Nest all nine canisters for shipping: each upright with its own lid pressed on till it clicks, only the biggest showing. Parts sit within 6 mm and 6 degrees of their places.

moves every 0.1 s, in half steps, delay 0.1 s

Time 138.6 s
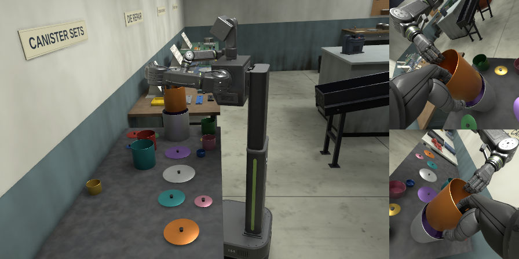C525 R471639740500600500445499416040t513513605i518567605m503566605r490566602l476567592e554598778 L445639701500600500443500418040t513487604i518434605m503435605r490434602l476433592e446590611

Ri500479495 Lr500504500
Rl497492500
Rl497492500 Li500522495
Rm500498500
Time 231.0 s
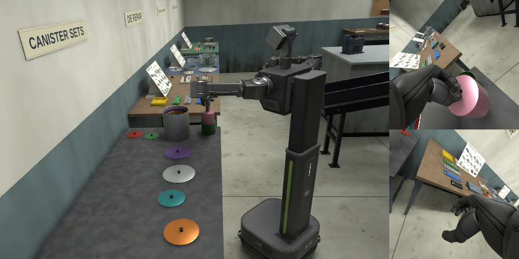C525 R616662801500600500419500559043t513511604i520567605m505568605r491534555l482532550e699612750 L511677716500600500490500401007t513470604i520449605m505453605r491464547l482465543e497612622

L505510590502500500500
L504504554
hold
hold
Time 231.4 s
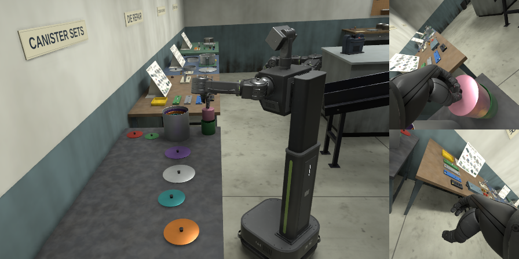C525 R616662801500600500419500559043t513511604i520567605m505568605r491534555l482532550e699613750 L512679733501600500490500401007t513470604i520449605m505453605r491464547l482465543e499613638

hold
hold
L500498498
hold
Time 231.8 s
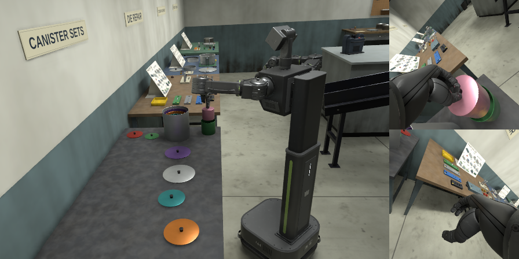C525 R616661801500600500419500559043t513511604i520567605m505568605r491534555l482532550e699613750 L512679733500600500490500401007t513470604i520449605m505453605r491464547l482465543e499613639

L500500498
L498506500
L496516503
L496526501
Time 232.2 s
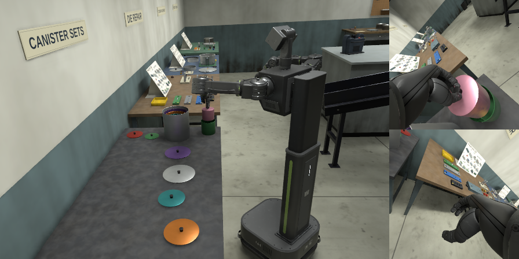C525 R616661801500600500419500559043t513511604i520567605m505568605r491534555l482532550e699613750 L512680734500600500490500401007t513470604i520449605m505453605r491464547l482465543e499614639

L498540498
L501552494502500500500t500484494i498510497
L501568492506500501500
L501582492508500501500
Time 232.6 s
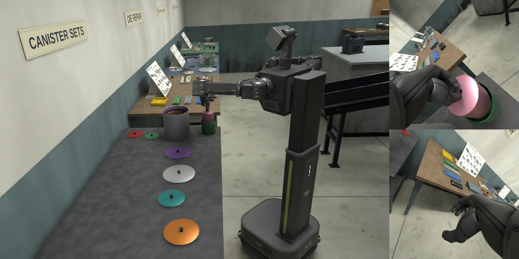C525 R616662801500600500419500559043t513511604i520567605m505568605r491534555l482532550e699613750 L511687734500600501490501401007t513470604i520449606m505453605r491464547l482465543e500617641

L501586492e506544511
L503582493e508542515
L501566494e508534515
L503550495e508530511
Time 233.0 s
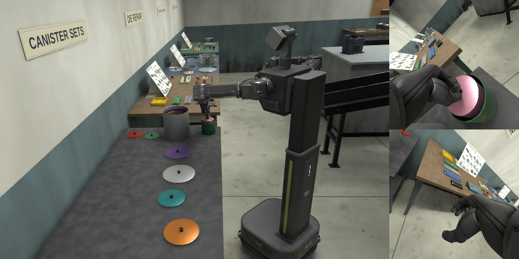C525 R616661801500600500419500559043t513511604i520567605m505568605r491534555l482532550e699613750 L511701734500600504489504401007t513470604i520449606m505453605r491464547l482465543e500624642

L501530496e505518507
L502514498e503510508
Le501502508
hold
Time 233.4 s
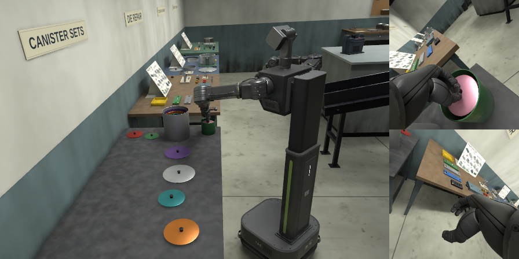C525 R616662801500600500419500559043t513511604i520567605m505568605r491534555l482532550e699612750 L511706733500600504490504401007t513470604i520449606m505453605r491464547l482465543e501628643

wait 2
Lt500488496i499507497m500506497
Lt500496499i500502499m500502499
L500498498t500501500i500499500m500499500
L502496498t500502500i500499500
L500488498t500502500i499498500m500498500
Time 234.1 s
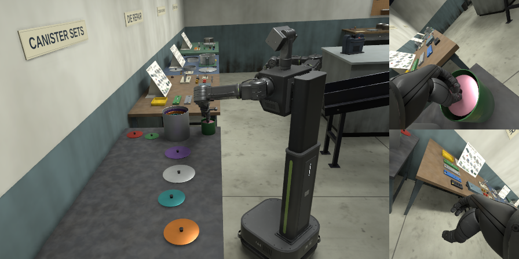C525 R616661801500600500419500559043t513511604i520567605m505568605r491534555l482532550e699613750 L511706733500600504490504401009t513471604i520448606m505452606r491464547l482465543e501627643

L499478496t500502500i499498500m500497500
L493452491t500505500i499495500m500492500r500500501l500500501
L484428484t500512500i500489500m500485499r500501504l501502502
L466404473t500516500i500486499m500483499r500501503l500501504
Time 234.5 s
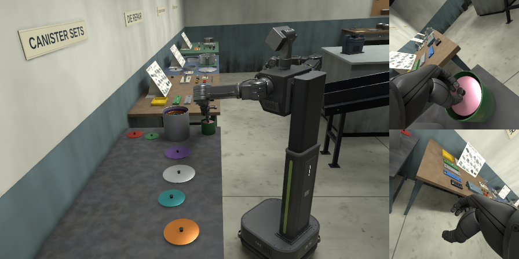C525 R616662801500600500419500559043t513511604i520567605m505568605r491534555l482532550e699613750 L511702733500600504489504401018t513476604i519444606m505447606r491464548l482465543e501626642

L448390463498500500500t500511500i500490500r500501505l500501503
Re498500502 L435380455i500495500m500495500r500501504e487448439
L432382453r500501504l500500501e490454443
L439394458498500498500r500500502l501500501e495458450
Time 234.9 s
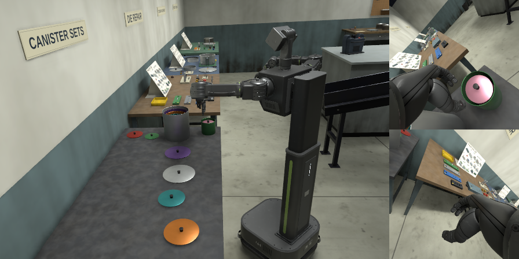C525 R616661801500600500419500559043t513511604i520567605m505568605r491534555l482532550e699613750 L502684728499600503490503401044t512488604i519432606m505432605r491466553l481467547e498619634

Re494496503 L453416467r500500502l501500501
L470448478l501500501
L486472488l500500501
Ll500500501
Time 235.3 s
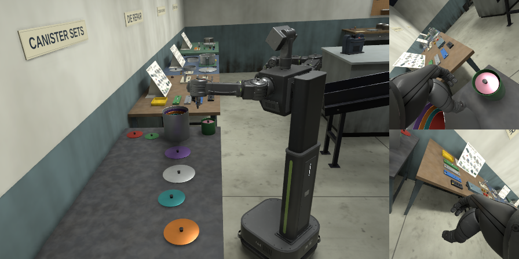C525 R616661801500600500419500559043t513511604i520567605m505568605r491534555l482532550e699613750 L495672723500600503490503401044t512489604i519432606m505433605r491466556l482467548e497613627

Ll500500501
Ll500500501
hold
B502502500
Ll501500501 B509507500
B519514501
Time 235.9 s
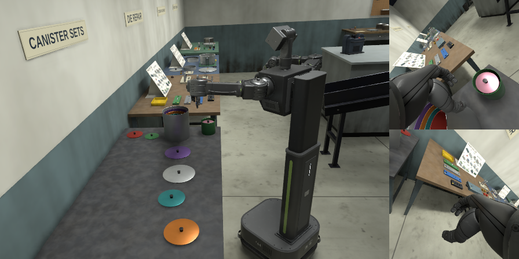C525 R616661801500600500419500559043t513511604i520567605m505568605r491534555l482532550e699613750 L494671723500600502490502401044t512489604i519432606m505433605r491466556l482467549e497612626

B530521501
B539528502
B546534502
B551538503
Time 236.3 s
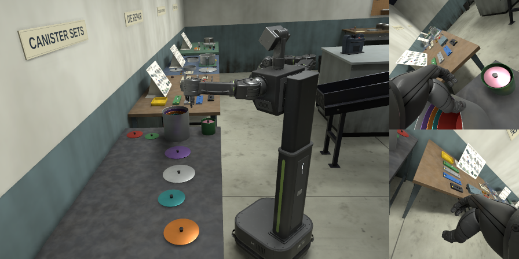C525 R603661805500600500419500558043t513511604i520567605m505568605r491534555l482532550e685613754 L482671726500600502490502401044t512489604i519432606m505433605r491466556l482467550e484612629

B555540503
B556540503
B555539502
B551537502
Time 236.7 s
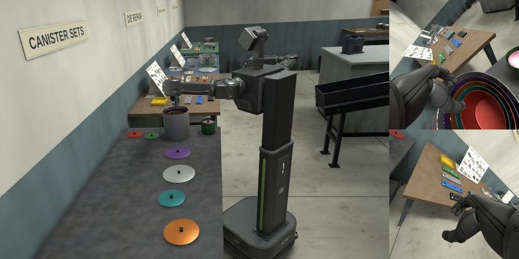C525 R575661811500600500418500558043t513511604i520567605m505568605r491534555l482532550e659613761 L454671731500600502491502400044t512489604i519432606m505433605r491466556l482467550e458612635

B546534502
B538528502
B530521501
B520514501
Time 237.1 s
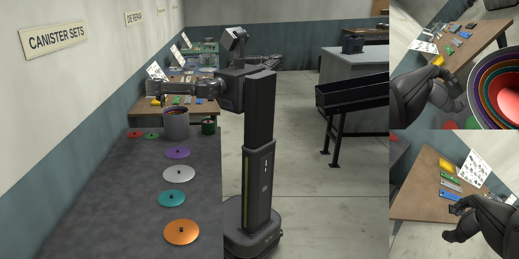C525 R550662817501600500418501557043t513511604i520567605m505568605r491534555l482532550e636613767 L430672737500600502491502400044t512489604i519432606m505433605r491466556l482467550e435612640

hold
hold
hold
hold
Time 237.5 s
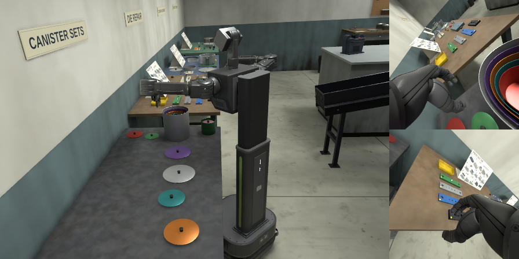C525 R544661819501600500418501557043t513511604i520567605m505568605r491534555l482532550e630613768 L424671738500600502492502400044t512489604i519432606m505433605r491466556l482467550e429612641

hold
hold
hold
hold
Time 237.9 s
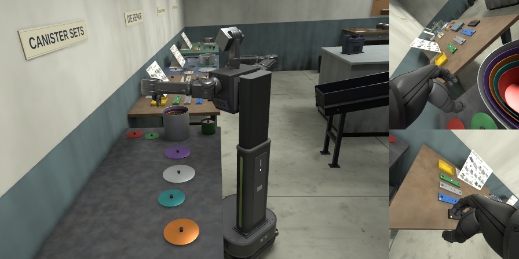C525 R545662819500600500418500557043t513511604i520567605m505568605r491534555l482532550e629613769 L425671738500600502492502400044t512489604i519432606m505433605r491466556l482467550e430612641

hold
L495514493
L484534488
L469564480498500500500
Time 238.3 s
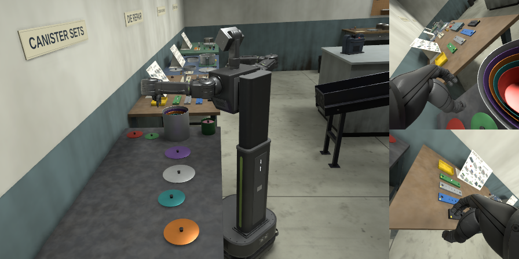C525 R545661818500600500418500557043t513511604i520567605m505568605r491534555l482532550e629613769 L425671738500600503492503400044t512489604i519432606m505433605r491466556l482467550e430612641

L459586472
L450602465
L448610463498500500500
L446612464e505558507
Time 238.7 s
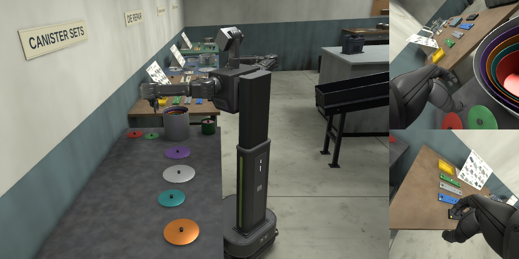C525 R545661819500600500418500557043t513511604i520567605m505568605r491534555l482532550e629613769 L419684734500600501491501400044t512489604i519432606m505433605r491466556l482467550e429619641

L448612465
L457610470
L470606478
L484594484
